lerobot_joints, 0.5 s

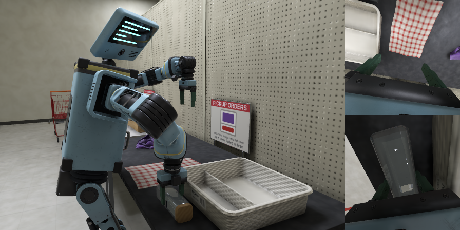R joints 85 88 -121 137 51 -60 -30, 198 -368 836, -1 1 -100, 100 0 -1, 65. L joints 114 1 -80 79 -80 102 -100, 429 -60 1178, 0 0 -100, 0 100 0, 110. Torso joints 498. Base. Camera -167 -1201 1319, 40 90 -16, 91 -41 -1
{"right_j1.pos": 85.0, "right_j2.pos": 87.6, "right_j3.pos": -120.9, "right_j4.pos": 137.0, "right_j5.pos": 51.5, "right_j6.pos": -59.8, "right_j7.pos": -29.9, "right_grip.pos": 59, "left_j1.pos": 114.4, "left_j2.pos": 1.2, "left_j3.pos": -79.8, "left_j4.pos": 78.9, "left_j5.pos": -80.0, "left_j6.pos": 102.3, "left_j7.pos": -100.1, "left_grip.pos": 100, "t1.pos": 497.9, "forward.pos": 0.0, "left.pos": 0.0, "turn_left.pos": 0.0}

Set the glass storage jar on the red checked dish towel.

{"right_j1.pos": 87.0, "right_j2.pos": 88.6, "right_j3.pos": -118.8, "right_j4.pos": 141.7, "right_j5.pos": 54.1, "right_j6.pos": -64.3, "right_j7.pos": -28.8, "right_grip.pos": 48, "left_j1.pos": 114.9, "left_j2.pos": 9.5, "left_j3.pos": -84.8, "left_j4.pos": 92.5, "left_j5.pos": -77.7, "left_j6.pos": 96.7, "left_j7.pos": -84.8, "left_grip.pos": 90, "t1.pos": 496.9, "forward.pos": 0.0, "left.pos": 0.1, "turn_left.pos": 0.0}
